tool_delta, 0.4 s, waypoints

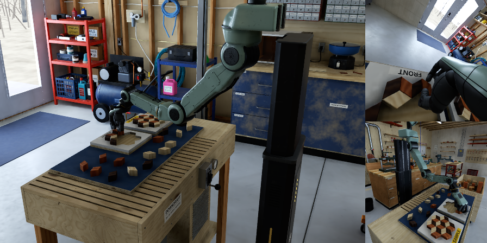R -350 770 1886, 0 100 -2, -59 2 81, 13, tips 22 33 129, 23 77 131, 8 54 76, -13 51 67. Base. Camera 827, 0 36 93, 100 0 0

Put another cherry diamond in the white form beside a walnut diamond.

R501499493500500500502t500498500i500501500m500499501r500500500 B500500500
